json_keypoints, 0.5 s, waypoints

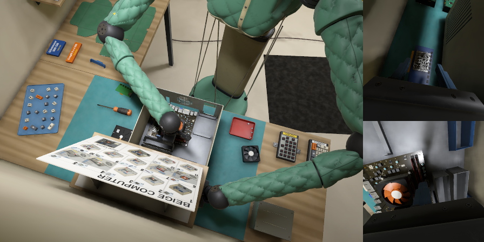R 669 54 57, 0 0 -100, 94 34 0, 0. L 834 246 84, 23 -63 -74, -94 -34 0, 65. Base. Camera 901 297 1138, -28 -23 -93, -60 80 -1
{"right": {"points": [669.8, 53.5, 177.2, 660.1, 50.6, 57.2, 678.9, 57.5, 57.2]}, "left": {"points": [806.4, 321.9, 172.8, 793.7, 231.6, 84.0, 873.4, 260.5, 83.7]}, "base": [0.0, 0.0, 0.000]}

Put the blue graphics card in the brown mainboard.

{"right": {"points": [669.9, 53.3, 164.5, 660.3, 50.5, 44.5, 679.1, 57.3, 44.5]}, "left": {"points": [806.1, 321.8, 173.1, 793.3, 231.5, 84.3, 873.0, 260.4, 84.0]}}
